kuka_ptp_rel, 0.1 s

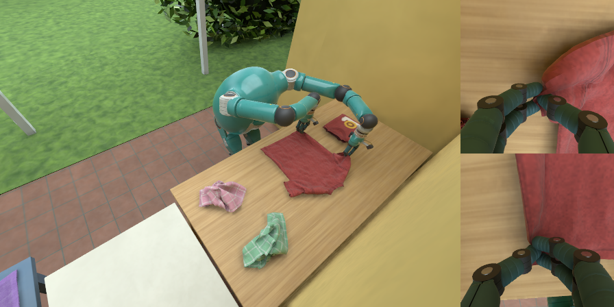R joints 138 19 -86 98 -75 77 19, 345 148 839, 0 1 -100, -6 -100 -1, 0, tips 0 -4 145, 12 2 145, -12 5 146. L joints 111 55 -62 73 -92 99 -49, 628 197 857, 0 -1 -100, -1 -100 1, 0, tips 0 8 145, 12 -2 146, -12 -2 147. Torso joints 338. Base. Camera 853 -808 1763, -51 40 -76, 60 80 2

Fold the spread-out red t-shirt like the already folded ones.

R: PTP_REL {A1 0.00, A2 0.88, A3 0.48, A4 0.88, A5 0.00, A6 -0.18, A7 -0.37}
L: PTP_REL {A1 0.87, A2 -0.54, A3 0.09, A4 -0.60, A5 0.21, A6 0.68, A7 0.19}
